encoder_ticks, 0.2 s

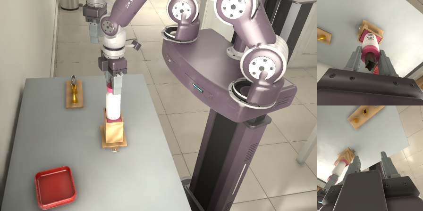R joints 39 8 26 116 0 31 0, 296 -383 296, -1 0 -100, -63 -78 0, 54. L joints -51 40 13 94 0 34 54, 327 -145 227, 0 1 -100, -4 100 1, 42. Torso joints 823. Base. Camera 638 615 798, -43 -66 -61, -87 48 10
2494,2139,2338,3368,2044,2398,2048,54,1462,2500,2191,3120,2045,2432,2663,42,823,0,0,2048

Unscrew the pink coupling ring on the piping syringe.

2493,2133,2355,3359,2044,2398,2048,54,1461,2507,2180,3129,2039,2427,2983,32,824,0,0,2048
